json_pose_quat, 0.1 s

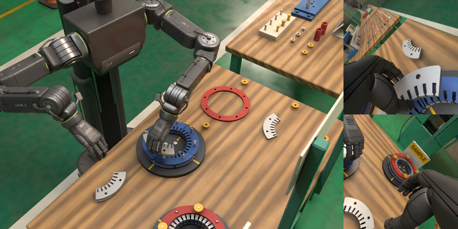R 454 -360 237, 0 0 -100, 96 29 0, 54, tips 13 6 105, 17 73 105, 4 72 106, -11 72 102, -23 75 92. L 493 -144 108, 0 -1 -100, -13 99 -1, 39, tips 12 -13 104, 18 -65 105, 3 -65 105, -10 -63 102, -23 -61 92. Base. Camera 1167 -691 1172, -51 47 -72, 69 73 -1
{"right": {"position": [0.454, -0.360, 0.237], "rotation": [0.001, -0.595, -0.804, 0.001], "gripper": 0.054, "thumb": [0.013, 0.006, 0.105], "index": [0.017, 0.073, 0.105], "middle": [0.004, 0.072, 0.106], "ring": [-0.011, 0.072, 0.102], "little": [-0.023, 0.075, 0.092]}, "left": {"position": [0.493, -0.144, 0.108], "rotation": [0.000, 0.063, -0.998, 0.003], "gripper": 0.039, "thumb": [0.012, -0.013, 0.104], "index": [0.018, -0.065, 0.105], "middle": [0.003, -0.065, 0.105], "ring": [-0.010, -0.063, 0.102], "little": [-0.023, -0.061, 0.092]}, "base": [0.000, 0.000, 0.000]}

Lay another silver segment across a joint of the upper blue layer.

{"right": {"thumb": [0.013, 0.005, 0.105], "middle": [0.004, 0.073, 0.106], "ring": [-0.011, 0.073, 0.102], "little": [-0.023, 0.074, 0.092]}, "left": {"position": [0.492, -0.145, 0.106], "rotation": [0.001, 0.067, -0.998, 0.003], "gripper": 0.024, "thumb": [0.014, -0.041, 0.097], "index": [0.018, -0.050, 0.102], "middle": [0.004, -0.056, 0.103], "ring": [-0.009, -0.058, 0.101]}}
